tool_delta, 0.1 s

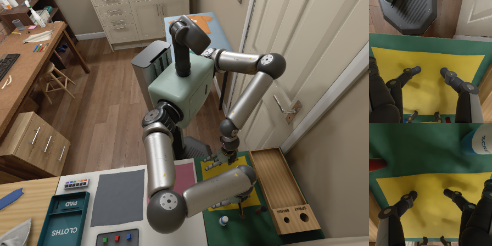R 182 890 184, 4 100 0, -99 4 -12, 55, tips 0 -37 145, 23 102 129, 0 35 147, -23 103 129. L 163 887 362, 3 100 1, 99 -3 11, 40, tips 0 30 145, 23 -103 129, 0 -28 147, -23 -103 129. Base. Camera 917, -5 81 58, 100 6 0

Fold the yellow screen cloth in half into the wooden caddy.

R500500500500500500501t500500500i500500500m500500500r500500500 L500500500500500500497t500498500i500500500m500501500r500500500 B500500500
